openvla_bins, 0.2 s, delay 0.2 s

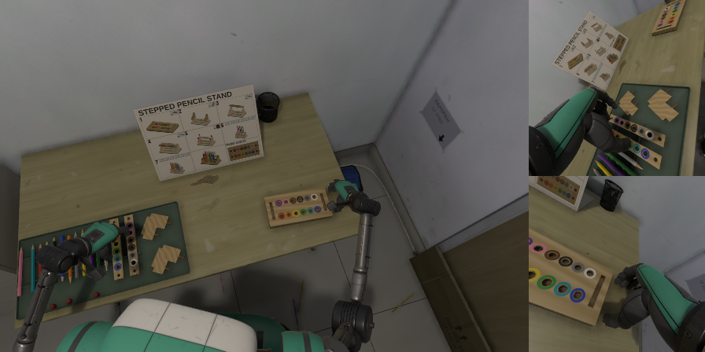R 255 87 1250, -15 45 88, -12 -89 43, 64, tips 15 7 124, 21 86 125, 4 87 125, -12 87 122, -27 87 110. L -440 207 1029, -1 44 90, -47 79 -39, 44, tips 15 -6 125, 15 -86 125, 6 -44 74, -10 -40 66, -22 -39 60. Base. Camera 1937, 1 -44 -90

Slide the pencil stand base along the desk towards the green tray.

105 134 126 128 129 126 170 128 128 128 128 128 128 128 128 128 128 128 128 128 128 128 128 128 128 128 128 128 115 128 128 128 128 128 128 128 128 128 128 128 128 128 128 128 128 128 128
